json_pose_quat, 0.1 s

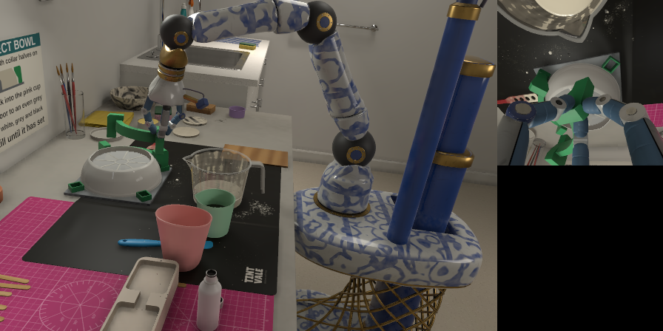R 553 98 176, 17 -15 -97, 69 73 1, 13, tips 0 -16 145, 9 6 144, -15 9 146. Base. Camera 294 1059 549, 3 -91 -41, -99 -8 10
{"arm": {"position": [0.553, 0.098, 0.176], "rotation": [0.106, 0.367, 0.923, -0.037], "gripper": 0.013, "thumb": [0.000, -0.016, 0.145], "index": [0.009, 0.006, 0.144], "middle": [-0.015, 0.009, 0.146]}, "base": [0.000, 0.000, 0.000]}

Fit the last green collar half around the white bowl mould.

{"arm": {"position": [0.567, 0.129, 0.171], "rotation": [0.131, 0.250, 0.958, -0.045], "gripper": 0.016, "thumb": [-0.001, 0.013, 0.127], "index": [-0.011, -0.006, 0.130], "middle": [0.016, -0.018, 0.115]}}
